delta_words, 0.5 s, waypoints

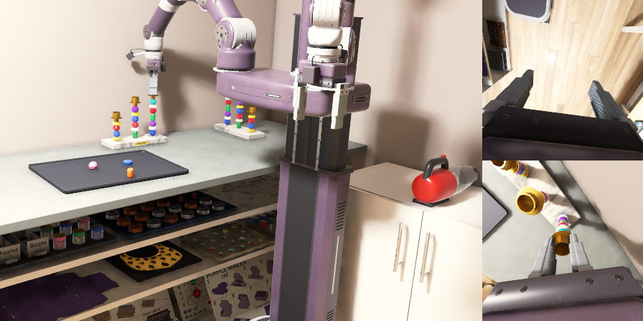R -321 333 2162, 1 100 -1, -21 1 98, 26. L 178 225 1200, 0 100 0, 69 0 -72, 94. Base. Camera 534, 1 26 96, 100 -5 0

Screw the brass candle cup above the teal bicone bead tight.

R right 1 away 1 tipaway 0 open 10 L right 1 B500500500
